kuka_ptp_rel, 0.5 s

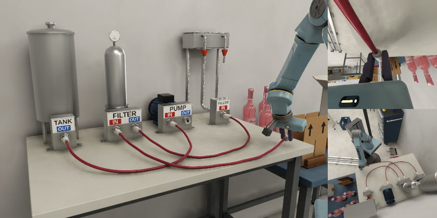R joints 58 31 5 120 -68 30 100, 284 -432 38, -14 -40 -91, 95 -32 0, 17. Torso joints 499. Base. Camera 251 692 392, 43 -87 -23, -90 -44 0

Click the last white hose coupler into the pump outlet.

PTP_REL {A1 1.82, A2 -1.23, A3 10.85, A4 -6.48, A5 3.86, A6 3.93, A7 -20.81}
GRIP(0.0)
